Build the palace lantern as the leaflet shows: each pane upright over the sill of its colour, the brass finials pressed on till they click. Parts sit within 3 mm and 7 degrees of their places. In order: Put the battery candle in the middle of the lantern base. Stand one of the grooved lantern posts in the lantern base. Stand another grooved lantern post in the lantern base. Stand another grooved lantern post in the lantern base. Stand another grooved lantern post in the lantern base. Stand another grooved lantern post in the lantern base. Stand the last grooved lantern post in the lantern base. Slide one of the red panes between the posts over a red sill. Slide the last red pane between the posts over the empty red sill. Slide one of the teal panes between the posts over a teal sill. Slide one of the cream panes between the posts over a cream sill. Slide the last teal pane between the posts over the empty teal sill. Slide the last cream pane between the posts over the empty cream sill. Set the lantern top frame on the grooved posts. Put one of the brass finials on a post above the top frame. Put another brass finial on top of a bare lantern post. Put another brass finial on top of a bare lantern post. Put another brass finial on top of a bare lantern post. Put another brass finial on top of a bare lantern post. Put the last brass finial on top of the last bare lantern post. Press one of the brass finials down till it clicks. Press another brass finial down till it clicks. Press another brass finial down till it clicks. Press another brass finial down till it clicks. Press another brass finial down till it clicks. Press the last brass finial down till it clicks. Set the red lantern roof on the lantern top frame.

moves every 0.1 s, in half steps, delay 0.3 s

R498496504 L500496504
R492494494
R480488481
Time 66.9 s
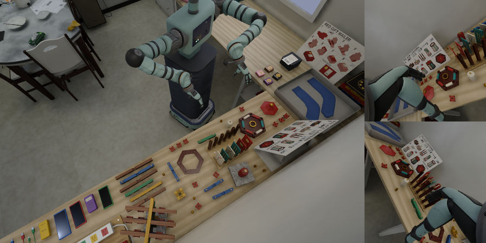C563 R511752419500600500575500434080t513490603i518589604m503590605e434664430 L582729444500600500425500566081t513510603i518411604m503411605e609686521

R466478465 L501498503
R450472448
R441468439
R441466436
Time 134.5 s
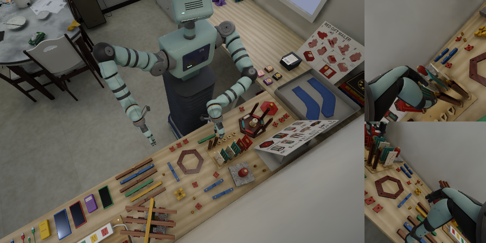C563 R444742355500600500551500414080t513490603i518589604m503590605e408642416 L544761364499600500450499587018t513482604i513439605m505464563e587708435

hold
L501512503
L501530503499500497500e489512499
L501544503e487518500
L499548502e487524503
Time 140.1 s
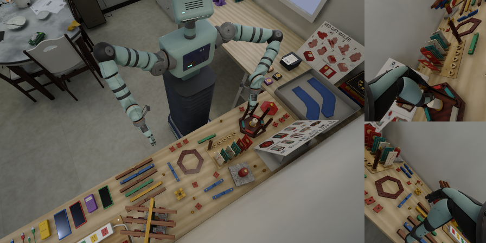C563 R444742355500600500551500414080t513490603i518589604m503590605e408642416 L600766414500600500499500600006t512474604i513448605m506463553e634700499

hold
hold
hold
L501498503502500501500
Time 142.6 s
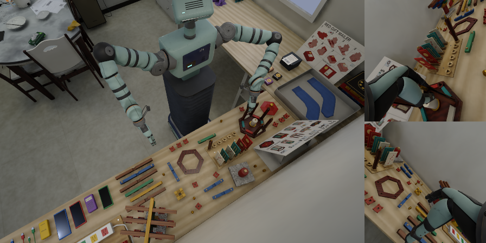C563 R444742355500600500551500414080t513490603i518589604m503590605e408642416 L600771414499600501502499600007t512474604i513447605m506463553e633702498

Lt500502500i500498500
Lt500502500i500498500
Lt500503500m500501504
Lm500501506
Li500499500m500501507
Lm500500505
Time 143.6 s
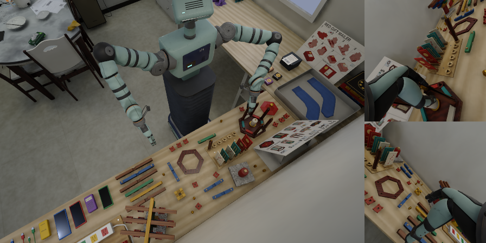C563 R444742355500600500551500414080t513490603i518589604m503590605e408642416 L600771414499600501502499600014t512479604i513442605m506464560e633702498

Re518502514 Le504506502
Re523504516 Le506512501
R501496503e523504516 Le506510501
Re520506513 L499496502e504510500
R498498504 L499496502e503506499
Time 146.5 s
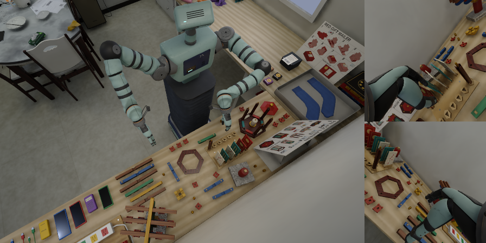C563 R444742355500600500551500414080t513490603i518589604m503590605e414644420 L552756373499600501463499593018t513482604i513439605m505464562e603704440

L462512469497490501500e438506480
L480506486
L496500498
hold
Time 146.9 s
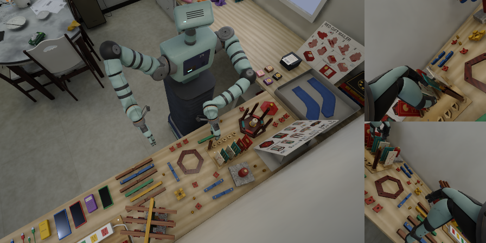C563 R443742355500600500551500414080t513490603i518589604m503590605e414644420 L537761361500600501452499588018t513482604i513439605m505464562e583707430

hold
hold
hold
hold
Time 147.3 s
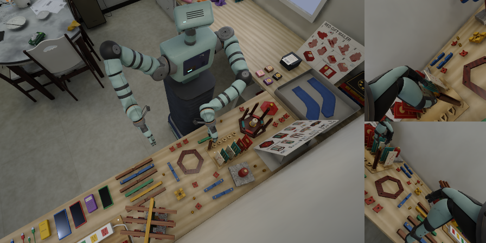C563 R444742355500600500551500414080t513490603i518589604m503590605e414644420 L534762359500600500450500587018t513482604i513439605m505464562e578707429

hold
hold
hold
hold
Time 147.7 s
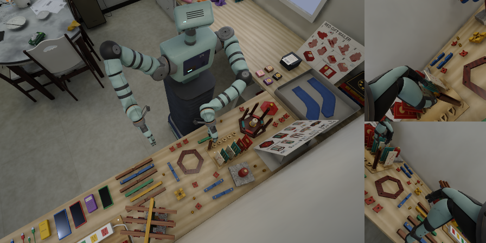C563 R443742355500600500551500414080t513490603i518589604m503590605e414644420 L534762359500600500450500587018t513482604i513439605m505464562e579707429

hold
L501496503
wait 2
L501514503
L501532503500498500500
L501542503
L501546503
L501538503
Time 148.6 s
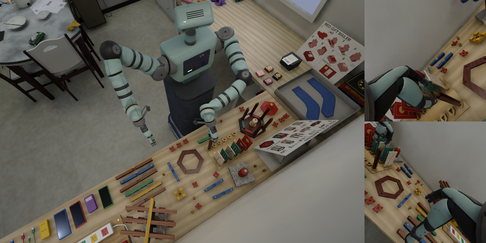C563 R444742355500600500551500414080t513490603i518589604m503590605e414644420 L534763359500600500450500587018t513482604i513439605m505464562e578708429

L501526503
L500512504
hold
hold
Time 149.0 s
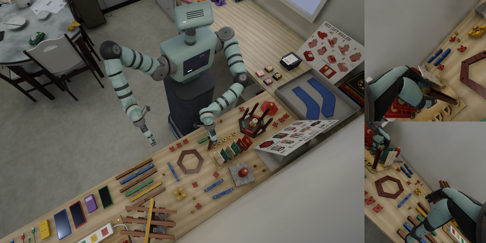C563 R444742355500600500551500414080t513490603i518589604m503590605e414644420 L534773358500600500449500586018t513482604i513439605m505464562e576714429

Lt500497500i500501500
Lt500495500i500504500
Lt500495500
Lt500495500
Lt500496500i500504500
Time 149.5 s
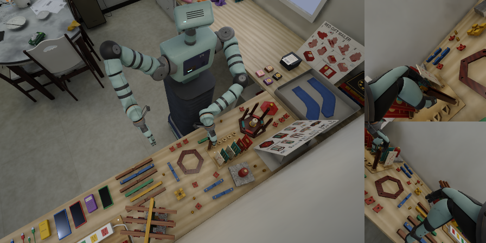C563 R444742355500600500551500414080t513490603i518589604m503590605e414644420 L534775359500600500449500586017t513481604i513439605m505464562e576715429

Lt500496500
L501496503t500496500i500504500
Lt500498500i500504500
Lt500497499i500504499
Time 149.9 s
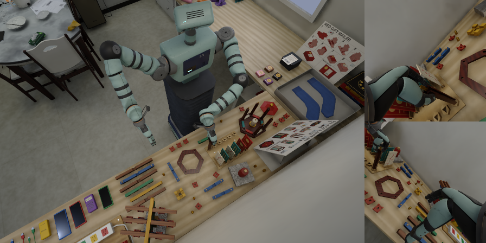C563 R444742355500600500551500414080t513490603i518589604m503590605e414644420 L534775359500600500449500586009t513475604i513443605m505464562e576715429

Lt501491497i501508497m500500498
Lt501487495i502512496m501500497
hold
Lt501488496m500500497
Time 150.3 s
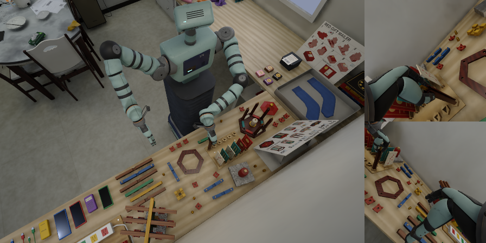C563 R444742355500600500551500414080t513490603i518589604m503590605e414644420 L534775358500600500449500586007t513474605i513446605m505464562e576715429

Lm500500497
Li501512496
L501492503m500500497
L503474504
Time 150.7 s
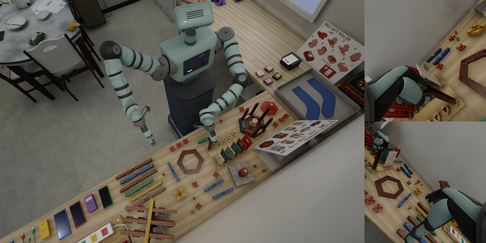C563 R444742355500600500551500414080t513490603i518589604m503590605e414644420 L534775358500600500449500586005t513472604i514446605m505464559e576715429

L510452507500498500500
L528438519500490500500m500500498
L548434529500484500500e547456508
L564438537500484500500e558454514
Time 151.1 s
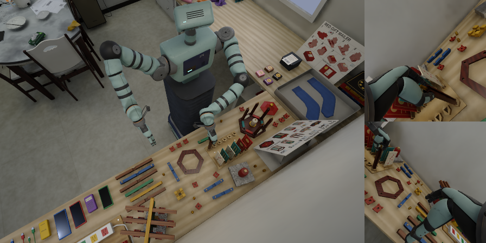C563 R444742355500600500551500414080t513490603i518589604m503590605e414644420 L535771359500600500449500586005t513472604i513446605m505464555e577714429

L575446543500482500500m500499499
L582460546500482500500
L584472547502482501500
L587484549503482499500
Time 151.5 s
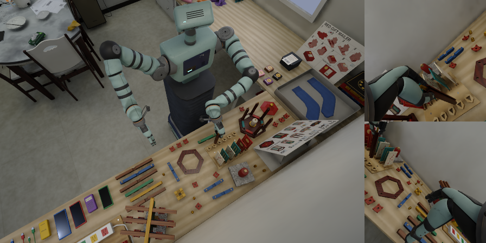C563 R444742355500600500551500414080t513490603i518589604m503590605e414644420 L546758365500600499440500580005t513472604i513446605m506464554e588705431

L590492548501482498500
L589498550500482500500
L589504550503482499500
L587514549503482499500
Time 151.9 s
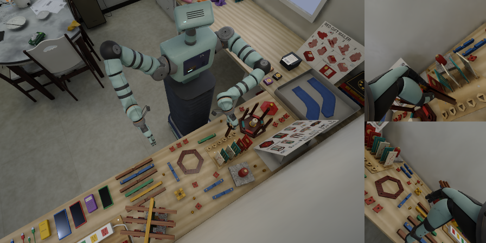C563 R444742355500600500551500414080t513490603i518589604m503590605e414644420 L565753375500600499430500571005t513472604i513446605m505463553e603699440

L585524548500482500500
L580534545500482500500
L573540542503482499500
L557538534501484498500
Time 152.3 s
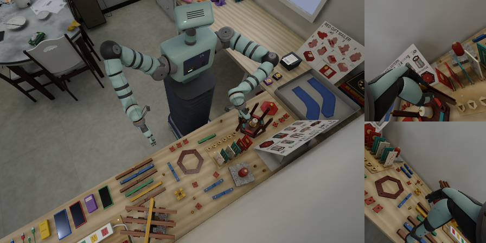C563 R444742355500600500551500414080t513490603i518589604m503590605e414644420 L584756385500600499421500561005t513472604i513446605m505463553e616698451

L538532522500490500500
L519518512500494500500
hold
hold
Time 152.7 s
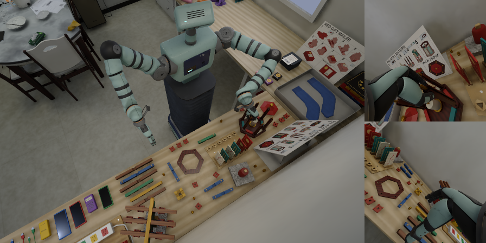C563 R444742355500600500551500414080t513490603i518589604m503590605e414644420 L599765393500600500414500551005t513472604i513446605m505463553e623702461

hold
hold
hold
hold
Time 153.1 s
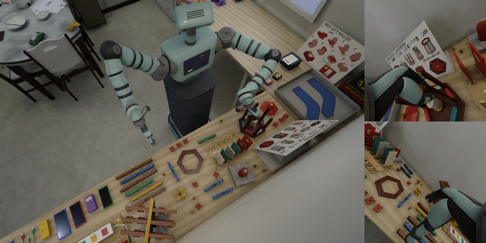C563 R444742355500600500551500414080t513490603i518589604m503590605e414644420 L600766394500600500413500549005t513472604i513446605m505463553e624703463

hold
L500498504500504500500
L499502506498508499500
L499504506496508498500
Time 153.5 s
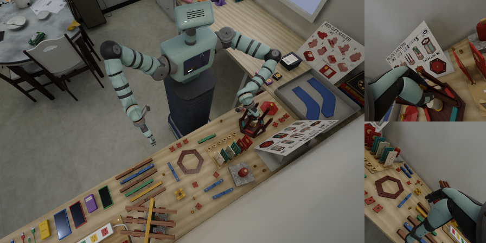C563 R444742355500600500551500414080t513490603i518589604m503590605e414644420 L600766394500600500413500549005t513472604i513446605m505463553e624703463

L498506504496506498500
L498508504
L501508503
L501508503t500488496
